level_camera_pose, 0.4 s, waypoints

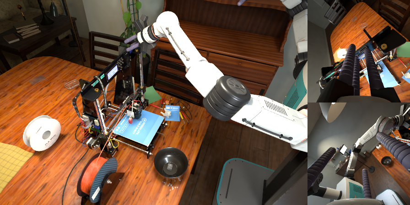R 337 254 936, -58 7 -81, -81 -2 58, 116. L -119 492 891, -72 58 39, 65 37 67, 28. Camera 1003, 0 70 71, 100 0 0
R584564484442507419419498558116 L470623473428558539565537567028

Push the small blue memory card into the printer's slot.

L470623472428558538565537567018
